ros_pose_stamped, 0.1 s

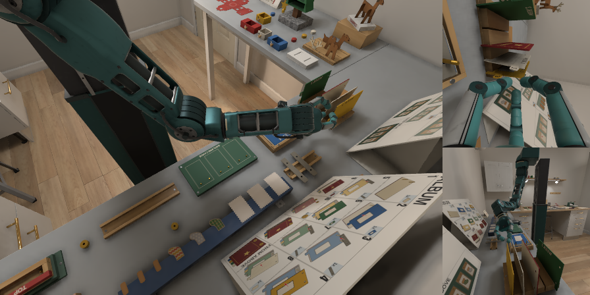R 182 610 102, -20 94 -27, 39 32 86, 16, tips 0 -17 153, 15 8 153, -14 8 152. Base. Camera 507 119 607, -53 21 -82, 37 93 -1
pose: {position: {x: 0.1817, y: 0.6098, z: 0.1019}, orientation: {x: -0.102, y: -0.789, z: -0.572, w: 0.200}}
gripper: {position: 0.0164}
thumb: {thumb_x: 0.0000, thumb_y: -0.0168, thumb_z: 0.1526}
index: {index_x: 0.0145, index_y: 0.0084, index_z: 0.1527}
middle: {middle_x: -0.0138, middle_y: 0.0080, middle_z: 0.1524}
base: {forward: 0.0000, left: 0.0000, turn_left: 0.000}

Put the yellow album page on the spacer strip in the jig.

pose: {position: {x: 0.1781, y: 0.6240, z: 0.0990}, orientation: {x: -0.102, y: -0.789, z: -0.572, w: 0.200}}
gripper: {position: 0.0170}
index: {index_x: 0.0148, index_y: 0.0086, index_z: 0.1529}
middle: {middle_x: -0.0139, middle_y: 0.0086, middle_z: 0.1525}
base: {forward: -0.0001, left: 0.0000, turn_left: 0.000}
